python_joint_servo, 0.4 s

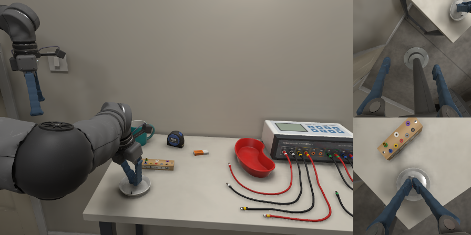R joints 79 52 -96 100 93 -79 65, 579 -273 848, 24 4 -97, 17 -99 0, 2. L joints 110 21 -94 110 -105 105 -146, 416 11 1074, 0 0 -100, -35 -94 0, 124. Camera 202 -815 1347, 67 64 -39, 70 -72 2
right.servo_j([1.387, 0.905, -1.672, 1.751, 1.628, -1.379, 1.141])
right.gripper.move(0.002)
left.servo_j([1.912, 0.363, -1.640, 1.916, -1.829, 1.832, -2.545])
left.gripper.move(0.124)

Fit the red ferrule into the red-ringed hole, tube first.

right.servo_j([1.441, 0.794, -1.662, 1.572, 1.724, -1.410, 1.064])
right.gripper.move(0.000)
